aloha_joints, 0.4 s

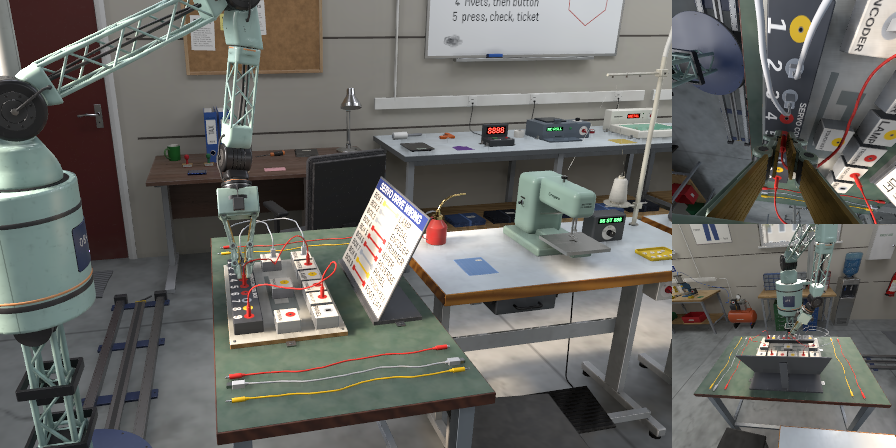R joints -22 61 129 95 -28 20, 544 38 888, 0 -50 -87, 100 -1 0, 10. Torso joints 346. Base. Camera 489 -1459 1556, 20 92 -34, 98 -21 0
[-0.382, 1.060, 2.249, 1.657, -0.482, 0.344, 0.06, 0.346, 0.000, 0.000, 0.000]

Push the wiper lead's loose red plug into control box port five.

[-0.380, 1.080, 2.240, 1.632, -0.479, 0.368, 0.00, 0.346, 0.000, 0.000, 0.000]
